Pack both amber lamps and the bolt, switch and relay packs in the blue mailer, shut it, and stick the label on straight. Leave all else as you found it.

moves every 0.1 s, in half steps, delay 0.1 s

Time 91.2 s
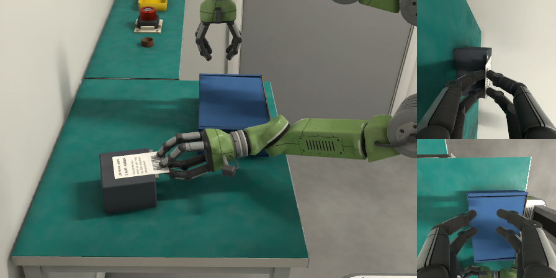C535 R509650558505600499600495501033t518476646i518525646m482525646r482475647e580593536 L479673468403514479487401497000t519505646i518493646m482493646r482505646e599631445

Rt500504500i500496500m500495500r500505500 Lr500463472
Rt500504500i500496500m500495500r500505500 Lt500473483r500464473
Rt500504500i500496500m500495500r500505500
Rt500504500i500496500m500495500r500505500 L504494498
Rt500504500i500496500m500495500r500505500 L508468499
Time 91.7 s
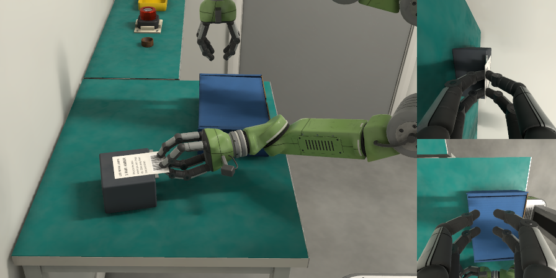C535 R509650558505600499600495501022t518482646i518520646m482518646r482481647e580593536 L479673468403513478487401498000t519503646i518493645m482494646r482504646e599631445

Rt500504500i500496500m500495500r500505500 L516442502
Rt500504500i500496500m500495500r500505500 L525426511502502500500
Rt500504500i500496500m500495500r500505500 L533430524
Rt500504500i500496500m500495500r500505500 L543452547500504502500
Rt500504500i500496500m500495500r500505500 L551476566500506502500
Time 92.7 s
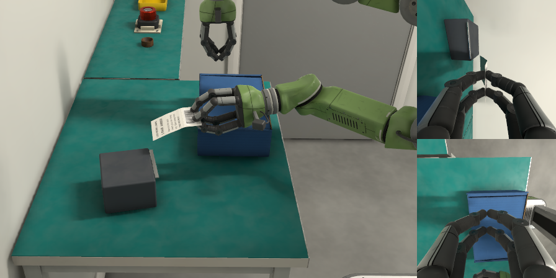C535 R509650558505600499600495501000t518494647i518508647m482507647r482493648e580593536 L497656492402514486486401498000t519503646i518493645m482494646r482504646e613634446

Rt500505497i500492496m500489495r500511495 L555498579500508500500
Rt500504498i500495497m500492497r500508497 L557500579500508500500
Ri500495498 L557502577500508500500
L556502577502508500500
Rt500503499i500495498m500493497r500507497 L556502577500508500500
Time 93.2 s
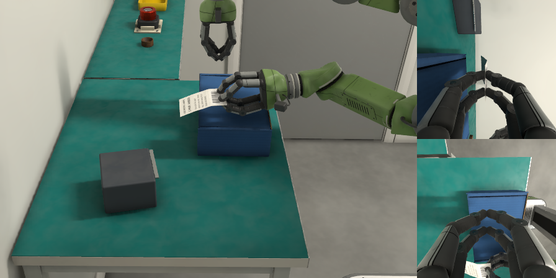C535 R509650558505600500600495501000t518495646i518507646m482506647r482494647e580593536 L512657513401514493486401499000t519503646i518493645m482494646r482504646e616632454

L554502575500508500500
Rm500494497r500506497 L548502568500508500500
L535500548
Ri500496498 L523500529500504498500
L511498513
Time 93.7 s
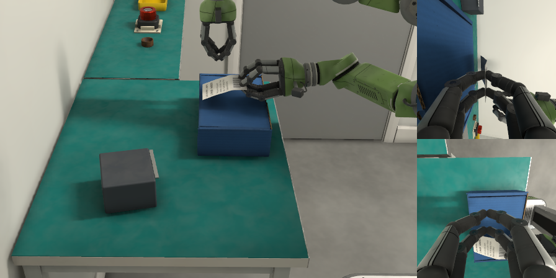C535 R509650558505600499600495501000t518495647i518507647m482506647r482494647e580593536 L525658532401513499487401500000t519503646i518493645m482494646r482504646e618628465

hold
Rm500495497 L502498496
Rr500505497
R503498492t500502498 L502500498
R502504468 L506506499501500490500
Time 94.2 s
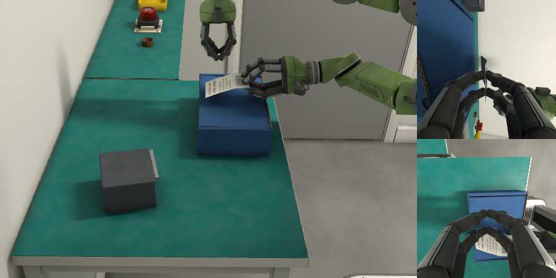C535 R509650558505600500600495501000t518495646i518508646m482506647r482494647e580593536 L526658534401514500486401500000t519503646i518493645m482494646r482504646e618627466

R503512438 L510512497500500480500
R503520418502502500500 L513516495499500474500
R502524414 L513518495501500472500
R502540428m500496498 L512518497501500474500
R502554450 L510514501501500478500
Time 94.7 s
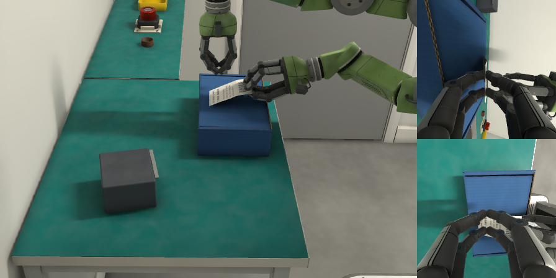C535 R509654542505600501600495500000t518494646i518507646m482506646r482494647e582597529 L528662534405531500469405500000t519503646i518493645m482494646r482504646e619627464

R501554470r500504498 L508510501500500484500
R502546482 L506506501499500490500
R503534492 L504502498
R502524496 L502498498500500498500
R502514498 L502498496
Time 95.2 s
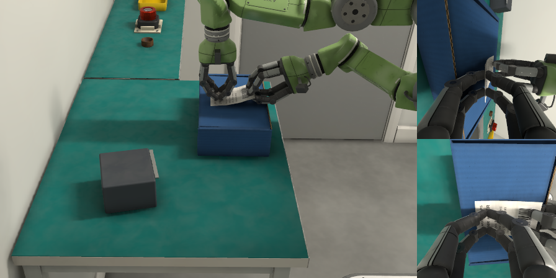C535 R509667534505600500600495500000t518494646i518507646m482506646r482494646e582604525 L530665534410543500457410500000t519503646i518493645m482494646r482504646e618626464

R504508496t500507497i500490495m500489495r500511495
R512508497t500517491i500475485m500474484r500525485
R520508498t500526484i500463474m500462472r500537473 L500498498
R524508499i500463474m500462472r500537473
R524508499r500537473 L498498498
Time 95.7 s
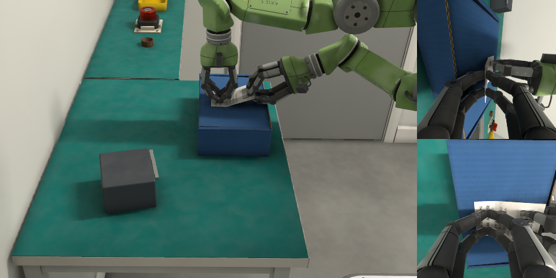C535 R510669534504600500600496500000t518497645i518506645m482505645r482495645e584606525 L530665534410544500456410500000t519503646i518493645m482494646r482504646e618626464

R518506498
Rm500462473
hold
Rt500525484r500538473
Lt500480488i500529482m500530481r500472482
Lt500493497i500511495m500511495r500490495
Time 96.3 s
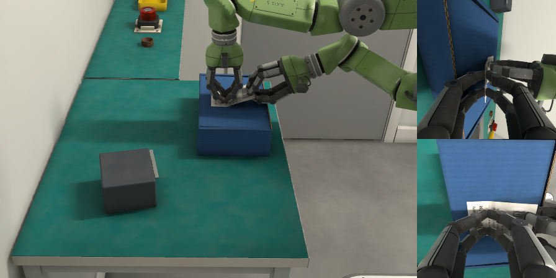C535 R513669534504600500600496500000t518497645i518506645m482505645r482496645e587607525 L530665534410544500456410500000t519503646i518493645m482494646r482504646e618626464

Lt500501500i500499500m500499500r500501500
Lt500501500
Lt500502500i500499500m500498500r500501500
R504506498500500498500 Li500498500m500498500r500502500
Lt500506500i500495500m500494500r500506500
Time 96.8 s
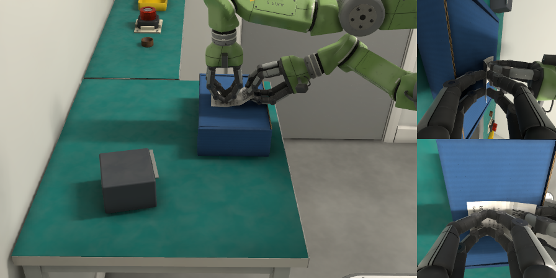C535 R513669534504600500600496500000t518497645i518506645m482505645r482496645e586607525 L530665534410544500456410500000t519506647i518491646m482492646r482506646e618626464

Lt500509500i500491500m500491500r500508500
Lt500507500i500490501m500491500
Li500489501m500492501
Li500490501m500493501r500502500
L504504498i500491501m500494501
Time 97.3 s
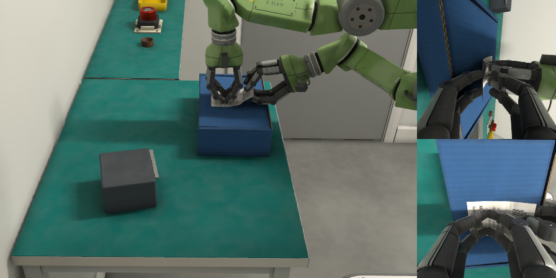C535 R513669534505600500600495500000t518497645i518506645m482505645r482496645e586607525 L529664534410544500456410500014t519514647i518485646m482484646r482514646e618626464

L504504498
L506502499i500492502
L508502499
L510500497m500497501
L510500497m500498501
